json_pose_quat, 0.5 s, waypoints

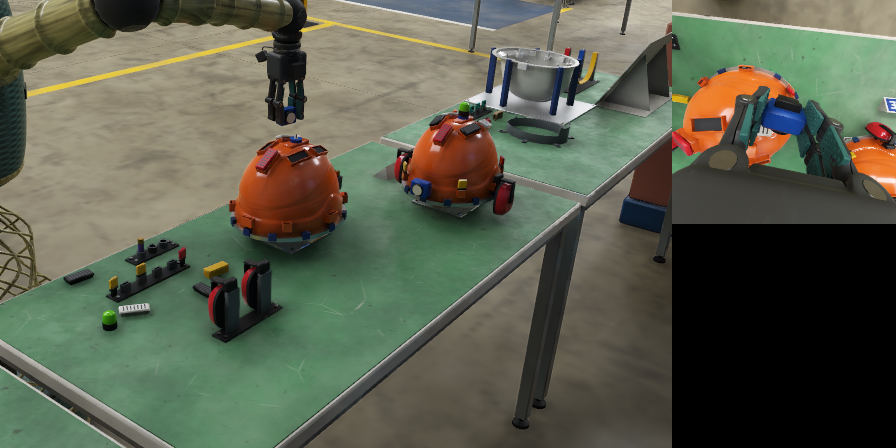R 785 -289 264, 1 0 -100, 92 38 1, 47. Base. Camera 242 -2090 875, 32 84 -43, 94 -33 5
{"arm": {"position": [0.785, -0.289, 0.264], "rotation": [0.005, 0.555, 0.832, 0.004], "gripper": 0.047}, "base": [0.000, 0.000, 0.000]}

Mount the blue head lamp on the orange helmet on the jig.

{"arm": {"position": [0.695, -0.395, 0.288], "rotation": [-0.001, 0.807, 0.590, 0.002], "gripper": 0.037}}
